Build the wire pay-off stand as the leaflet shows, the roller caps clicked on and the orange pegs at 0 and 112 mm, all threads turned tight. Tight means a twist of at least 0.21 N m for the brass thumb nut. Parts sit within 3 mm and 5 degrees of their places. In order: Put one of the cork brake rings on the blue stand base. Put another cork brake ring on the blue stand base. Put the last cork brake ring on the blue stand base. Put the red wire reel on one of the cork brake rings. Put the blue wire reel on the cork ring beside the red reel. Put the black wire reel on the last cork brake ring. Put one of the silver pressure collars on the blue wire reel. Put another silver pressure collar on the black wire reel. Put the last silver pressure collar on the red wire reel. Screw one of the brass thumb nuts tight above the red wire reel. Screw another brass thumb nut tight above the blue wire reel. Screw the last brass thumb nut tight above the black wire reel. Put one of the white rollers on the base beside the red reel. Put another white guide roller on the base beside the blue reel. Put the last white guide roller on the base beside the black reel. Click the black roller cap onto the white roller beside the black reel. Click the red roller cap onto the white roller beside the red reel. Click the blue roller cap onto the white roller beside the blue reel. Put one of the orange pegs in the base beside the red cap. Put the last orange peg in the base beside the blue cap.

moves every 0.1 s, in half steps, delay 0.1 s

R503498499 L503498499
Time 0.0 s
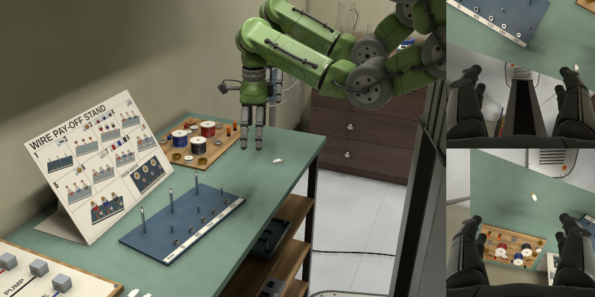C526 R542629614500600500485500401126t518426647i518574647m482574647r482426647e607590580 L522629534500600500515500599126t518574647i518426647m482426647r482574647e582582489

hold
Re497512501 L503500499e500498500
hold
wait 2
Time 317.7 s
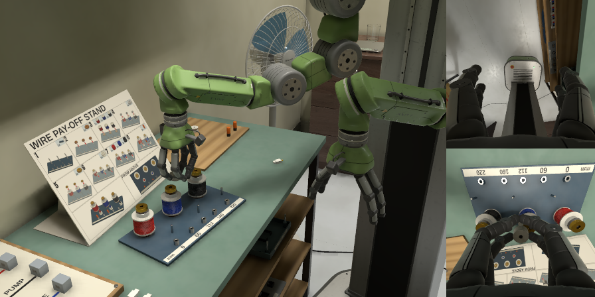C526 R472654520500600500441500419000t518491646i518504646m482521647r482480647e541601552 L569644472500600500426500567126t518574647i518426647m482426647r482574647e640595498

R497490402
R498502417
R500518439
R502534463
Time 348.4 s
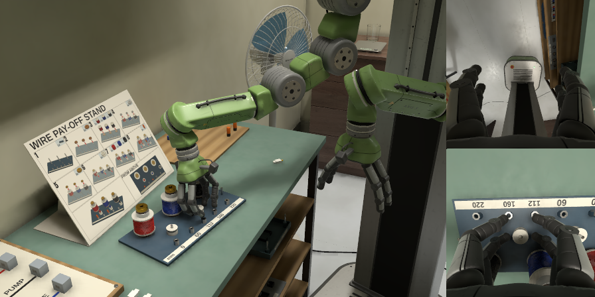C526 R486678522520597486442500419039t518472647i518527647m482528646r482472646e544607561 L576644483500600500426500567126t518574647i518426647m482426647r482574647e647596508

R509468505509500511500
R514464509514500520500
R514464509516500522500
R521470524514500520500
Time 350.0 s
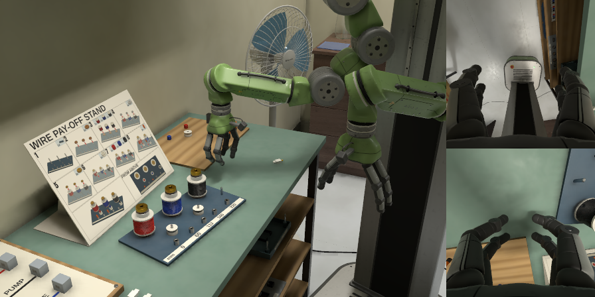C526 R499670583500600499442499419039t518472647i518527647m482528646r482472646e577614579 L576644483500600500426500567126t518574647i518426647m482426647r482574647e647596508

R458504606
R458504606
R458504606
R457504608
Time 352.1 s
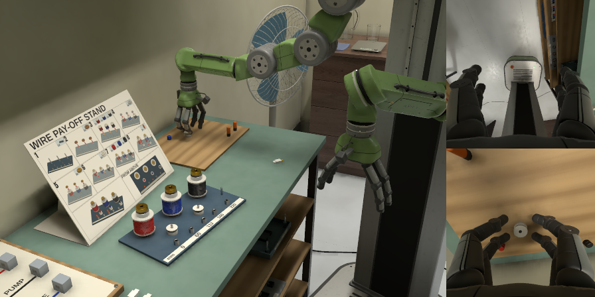C526 R471677650500600500442500419039t518472647i518527647m482528646r482472646e535602609 L576644483500600500426500567126t518574647i518426647m482426647r482574647e647596508

R501520503
R502510501
hold
hold
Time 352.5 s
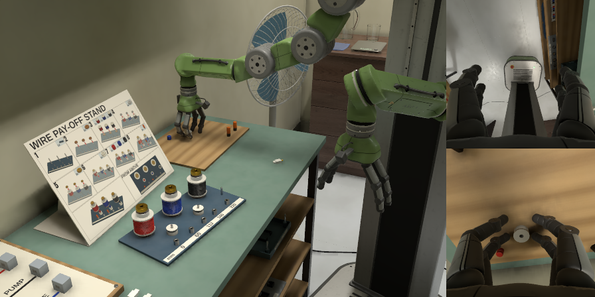C526 R470680650500600500442500419039t518472647i518527647m482528646r482472646e535602610 L576644483500600500426500567126t518574647i518426647m482426647r482574647e647596508

R504498499
hold
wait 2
R503498499t500505500i500495500m500496500r500504500
R505498497
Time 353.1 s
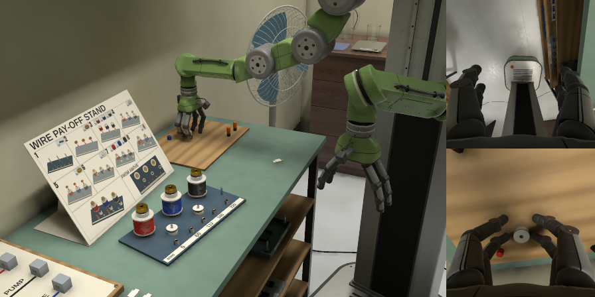C526 R471680650500600500442500419039t518472647i518527647m482528646r482472646e535603609 L576644483500600500426500567126t518574647i518426647m482426647r482574647e647596508

Rt500505500i500495500m500496500r500504500
R503496497t500505500i500495500m500496500r500504500
R504490493t500505500i500495500m500496500r500504500
R508486482t500505500i500495500m500496500r500504500
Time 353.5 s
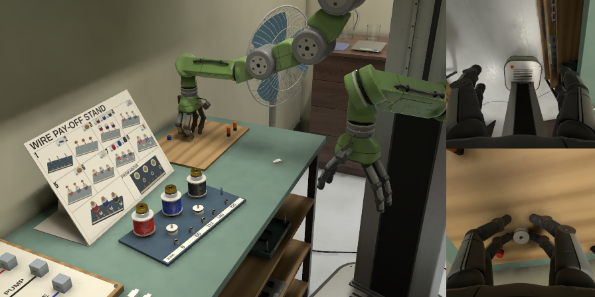C526 R471680650500600500442500419028t518478647i518522647m482523646r482476646e536603609 L576644483500600500426500567126t518574647i518426647m482426647r482574647e647596508

R516486453t500505500i500495500m500496500r500504500
R524486424t500505500i500495500m500501500r500499500e539532452
R532486405t500505500i500495500m500501500e548538445
R533484397t500505500i500495500
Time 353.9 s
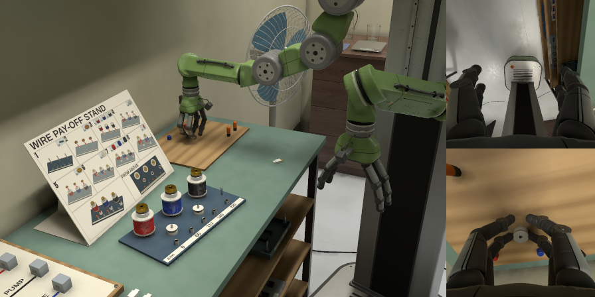C526 R474677640500600501442500419015t518485647i518516647m482521647r482478647e541607602 L576644483500600500426500567126t518574647i518426647m482426647r482574647e647596508

R533484395t500505500i500495500
R533484397t500505500i500495500
R533486397t500505500i500495500
R533486395t500505500i500495500
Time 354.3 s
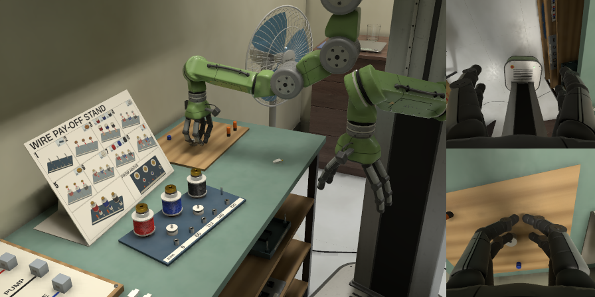C526 R480674618499600501442500419003t518491647i518510647m482522647r482477646e553613590 L576644483500600500426500567126t518574647i518426647m482426647r482574647e647596508

R533484395t500501499i500497499m500497499r500502500
R533484395t500507497i500490495m500488497r500511497
R533484395t500502499i500496499m500495500r500504500
R535484396t500502500i500497500m500497501r500504501
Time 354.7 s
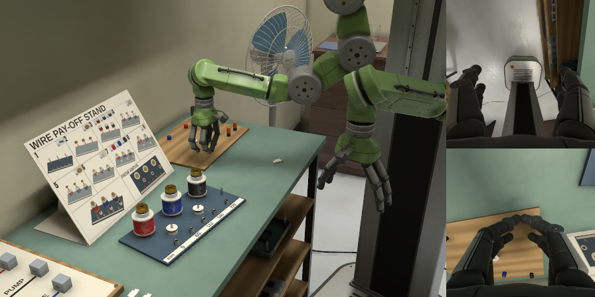C526 R487671595499600501442501419000t518494646i518507646m482519646r482480646e563614582 L576644483500600500426500567126t518574647i518426647m482426647r482574647e647596508

R535484396m500498501r500501501
R533486395m500496501r500504501
R533486395m500495500r500505500
R533484395m500495500r500505500
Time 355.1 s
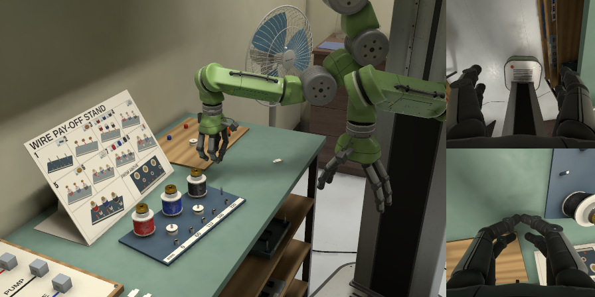C526 R495667570499600501442501419000t518494647i518507647m482513647r482485647e572612577 L576644483500600500426500567126t518574647i518426647m482426647r482574647e647596508

R533484397m500494500r500505500
R530488405m500495500r500505500
R525506426m500495500r500505500
R517522451m500496500r500505500
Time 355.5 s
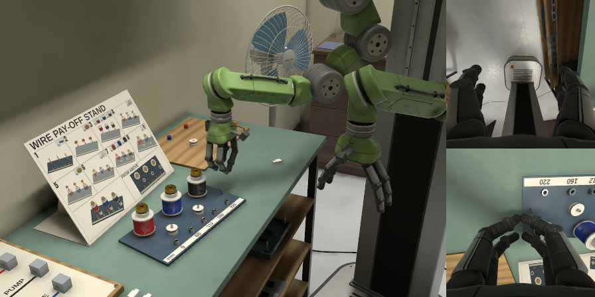C526 R501664549499600501442501419000t518494647i518507647m482507647r482491647e574610574 L576644483500600500426500567126t518574647i518426647m482426647r482574647e647596508

R511530474t500505498i500493497m500495498r500505498
R505528491i500492497m500495497r500505497e500516500
R503518499t500506498m500495497e500512500
Re500504500
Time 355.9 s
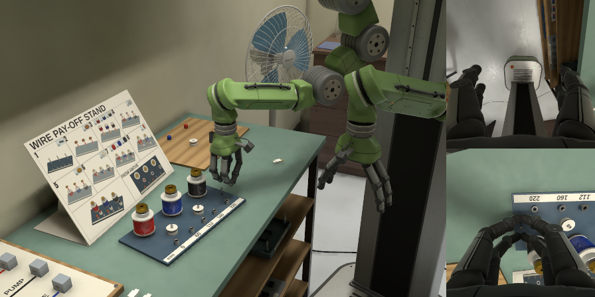C526 R503671544500600501442501419000t518494647i518506647m482506646r482493646e574612574 L576645483500600500426500567126t518574647i518426647m482426647r482574647e647596508

Rt500505498
R502498501
Rt500504498i500493497
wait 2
R501480503t500501498i500496498m500498499r500502499
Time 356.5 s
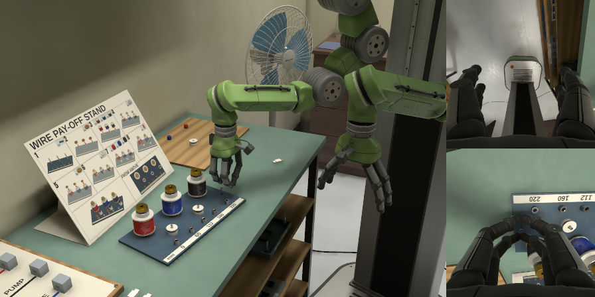C526 R503671544500600500442500419000t518494647i518506647m482505646r482493646e574612574 L576644483500600500426500567126t518574647i518426647m482426647r482574647e647596508

R499462508t500491499i500507499m500508500r500493500
R495464528t500481500i500519500m500518501r500483501
R487476551t500479500i500522500m500521501r500481501
R478492577m500516500
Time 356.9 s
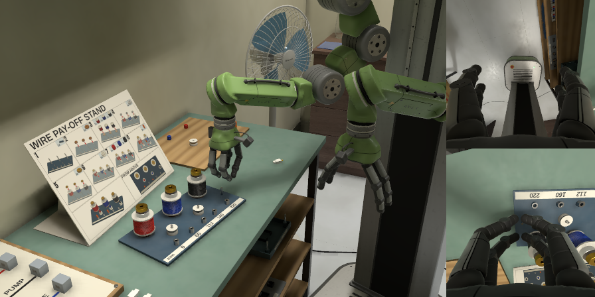C526 R502665547500600500442500419010t518486646i518512647m482512646r482487646e574610575 L576644483500600500426500567126t518574647i518426647m482426647r482574647e647596508

R474504597t500494500
R471508604t500499500i500503500
R471506604500500500500m500501500
R471508604t500501500i500499500
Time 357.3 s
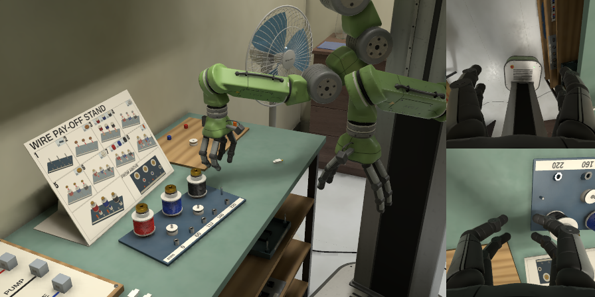C526 R495665568500600499442500419041t518472647i518528647m482527646r482473647e571611578 L576644483500600500426500567126t518574647i518426647m482426647r482574647e647596508

R471508604
R471508604e466512518 Le500498500
R471506604
R471506604
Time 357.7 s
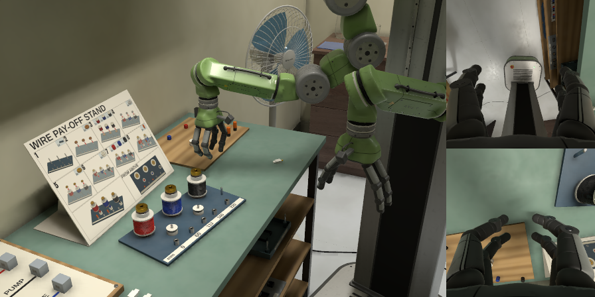C526 R489667591501600499442499419039t518472647i518527647m482528646r482473647e563613582 L576644483500600500426500567126t518574647i518426647m482426647r482574647e647596508

R471508604
R472506602
R472506602
R474504595
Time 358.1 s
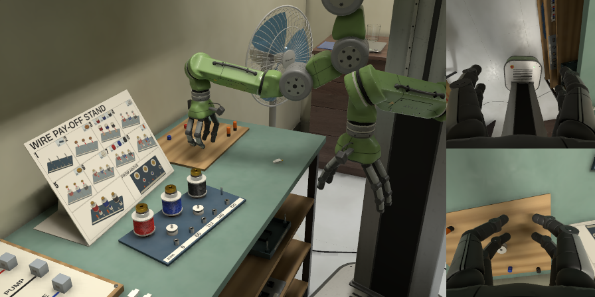C526 R482669613501600499442499419039t518472647i518527647m482528646r482473647e553611590 L576644483500600500426500567126t518574647i518426647m482426647r482574647e647596508

R479504582
R485502558
R492500537
R496498518
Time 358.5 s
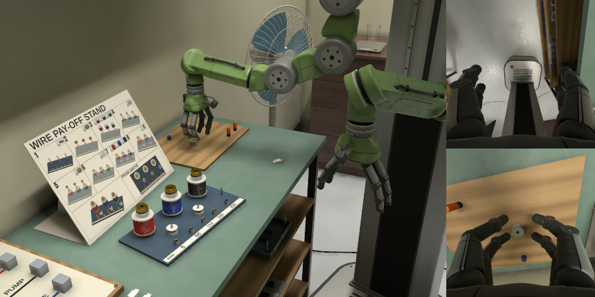C526 R478671629501600499442500419039t518472647i518527647m482528646r482473647e547609596 L576644483500600500426500567126t518574647i518426647m482426647r482574647e647596508

hold
hold
hold
hold
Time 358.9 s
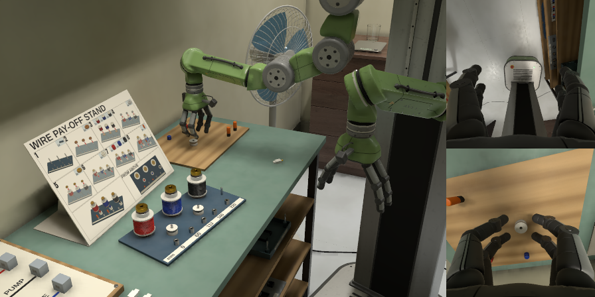C526 R477671630500600500442500419039t518472647i518527647m482528646r482473647e547609597 L576644483500600500426500567126t518574647i518426647m482426647r482574647e647596508

R499512502
R499526502
R501532503
R502532501502500501500
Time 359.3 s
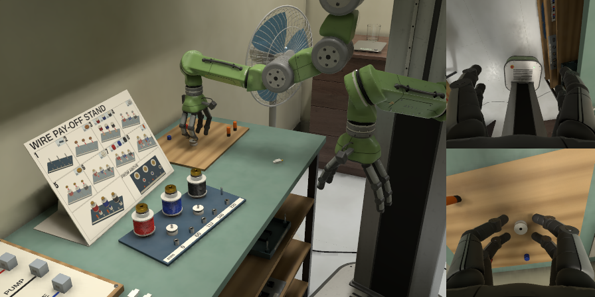C526 R477674630501600500442500419039t518472647i518527647m482528646r482473647e546610597 L576644483500600500426500567126t518574647i518426647m482426647r482574647e647596508

R502526501
R503518499501500503500
hold
hold
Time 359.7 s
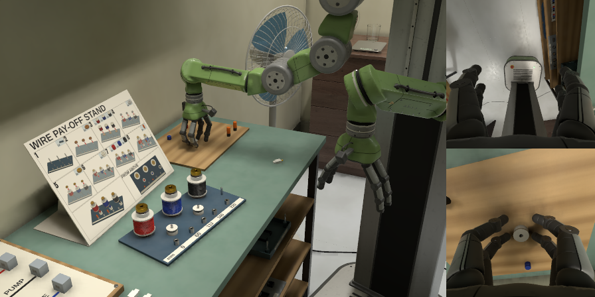C526 R477680630500600500442500419039t518472647i518527647m482528646r482473647e546611597 L576644483500600500426500567126t518574647i518426647m482426647r482574647e647596508

R504498501
hold
hold
hold
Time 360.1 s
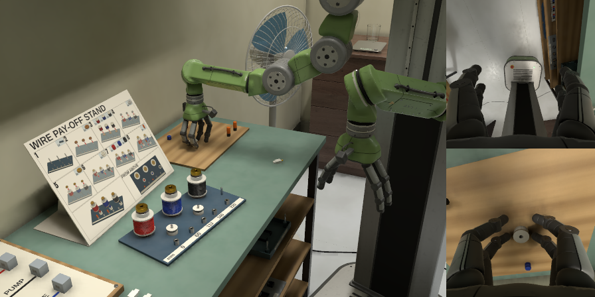C526 R477680630500600500442500419039t518472647i518527647m482528646r482473647e547612597 L576644483500600500426500567126t518574647i518426647m482426647r482574647e647596508

Rt500505500i500495500m500495500r500506500
hold
R503498499t500505500i500495500m500495500r500506500
Rt500505500i500495500m500495500r500506500
Rt500505500i500495500m500495500r500506500
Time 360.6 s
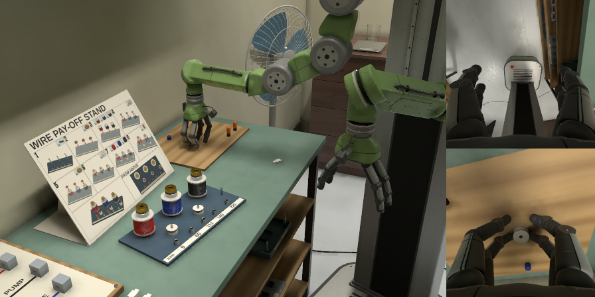C526 R477680630500600500442500419027t518479647i518522647m482522647r482479647e547612597 L576644483500600500426500567126t518574647i518426647m482426647r482574647e647596508

Rt500505500i500495500m500500501r500501500
Rt500505500i500495500m500501500r500501499
Rt500505500i500495500
Rt500505500i500495500m500500499
